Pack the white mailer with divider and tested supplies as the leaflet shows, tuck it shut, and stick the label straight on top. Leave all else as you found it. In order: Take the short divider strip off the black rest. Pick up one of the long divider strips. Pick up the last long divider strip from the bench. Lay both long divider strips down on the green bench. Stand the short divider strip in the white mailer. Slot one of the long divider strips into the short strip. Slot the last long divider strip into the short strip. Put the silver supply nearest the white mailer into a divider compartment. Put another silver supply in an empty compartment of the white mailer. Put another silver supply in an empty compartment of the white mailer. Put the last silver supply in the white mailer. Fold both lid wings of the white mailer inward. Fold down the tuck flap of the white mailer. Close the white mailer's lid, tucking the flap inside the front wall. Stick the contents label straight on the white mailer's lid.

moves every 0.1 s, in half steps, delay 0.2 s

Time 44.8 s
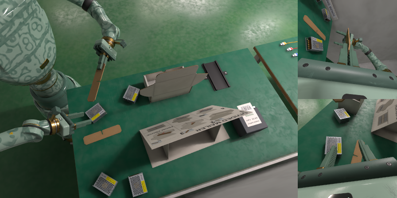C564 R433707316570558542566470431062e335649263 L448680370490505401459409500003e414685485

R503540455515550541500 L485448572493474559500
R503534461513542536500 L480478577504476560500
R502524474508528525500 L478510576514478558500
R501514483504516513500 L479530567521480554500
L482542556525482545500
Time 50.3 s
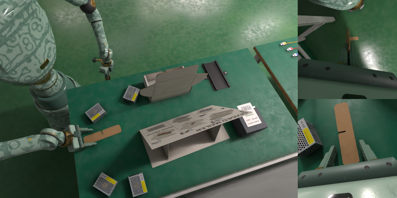C564 R436734303560576524537500407062e341661269 L430798432492598480538521590003e414687481

R500504500500500500478
hold
hold
hold
hold
R502504499498500501496
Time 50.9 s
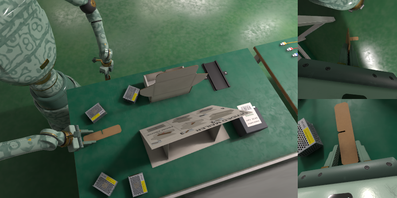C564 R435734303560576525537501407043e341661269 L430798432492598480538521590003e414687481

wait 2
R497500499
R492496496500502500500
R476492491500506500500
R462492485502510499500
R450494480502514499500
R444498476500514500500
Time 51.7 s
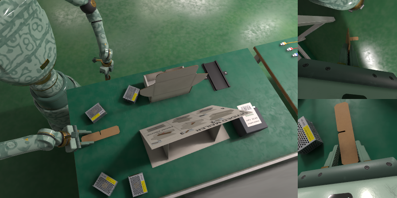C564 R432733301561576522534501406043e339661268 L430798432492598480538521590003e414687481

R442500474500514500500
R442500474500516500500
R447502477500514500500
R454504481500512500500e463482497
R469504487500508500500
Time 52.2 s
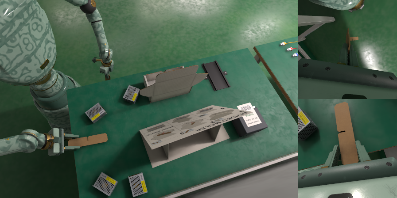C564 R417733295563576514521501402043e324658266 L430798432492598480538521590003e414687481

R484504495
hold
R499500498500500500519
hold
hold
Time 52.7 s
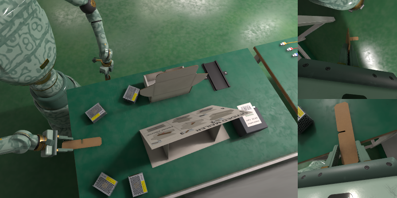C564 R411734293564576511516501401043e318655266 L430798432492598480538521590003e414687481

hold
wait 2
R492490500
R484476497
R472462492504502499500
R463454489510504497483
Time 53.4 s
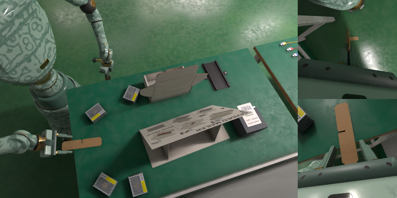C564 R410732293564576511516501401062e317655266 L430798432492598480538521590003e414687481

R460466479521510493500
R462482472533514492480
R473494473535514491500
R483500478529512491500
R488504481525510492500e510480493 Le501500502
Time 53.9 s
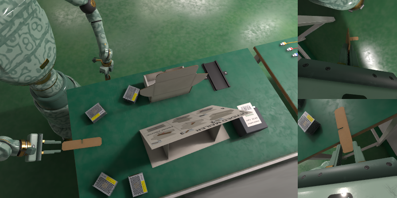C564 R401724287569570519508518402028e308642264 L430798432492598480538521590003e414687481

R488504481525510494500e515484493
R483504472531512492500e507488496
R470510465543518489500
R465512463555522487500
R468512464558524486500
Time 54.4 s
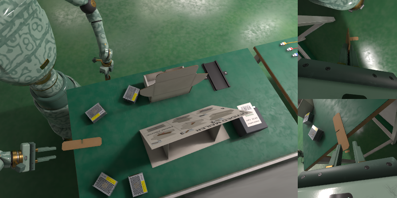C564 R396725281578557527499544410028e309638263 L430798432492598480538521590003e414687481

R477510480558526484500
R485512507558526484500
R495514531558526484500
R502516546558526484500
R504518551556526484500
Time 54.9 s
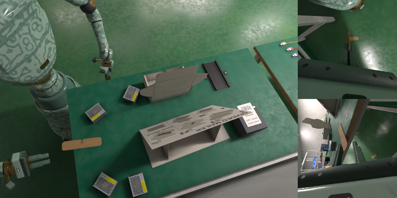C564 R390729278592525529491588453028e313649264 L430798432492598480538521590003e414687481

R504518551554524485500
R502514546546520487500
R501510531532516490500
R502506518519510494500
hold
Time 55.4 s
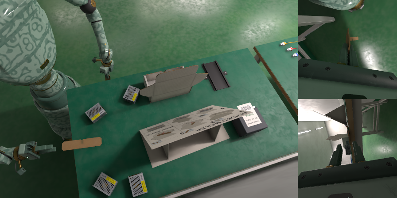C564 R391733289599503517498600494028e316663270 L430798432492598480538521590003e414687481

R501500502502500499500
hold
hold
R507500502
R517502501
R530502501
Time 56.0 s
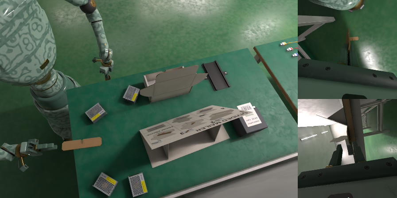C564 R391734290599500514500600500028e317666272 L430798432492598480538521590003e414687481

R539502503
R542502506
R539500504
R537500503
R533500504
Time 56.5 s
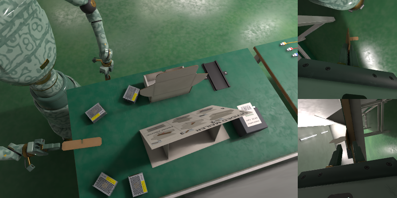C564 R399735291599500514500600500028e320669272 L430798432492598480538521590003e414687481

R525498505
R514498504
R505500503
hold
hold
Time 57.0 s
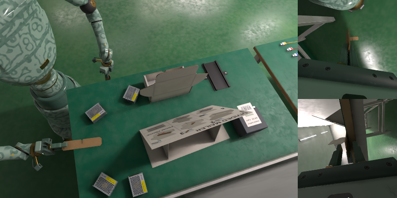C564 R407735292599500514500600500028e324670273 L430798432492598480538521590003e414687481

R500498500500500500494
hold
R500500500500500500494
hold
R498500501500500500494
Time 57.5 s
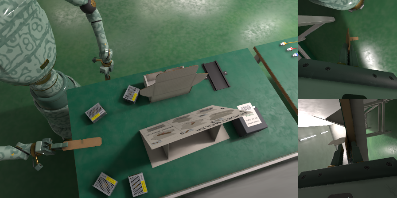C564 R407735292599500514500600500017e324670273 L430798432492598480538521590003e414687481

R498498501
R500498500500500500497
hold
R500500500500500500497
hold
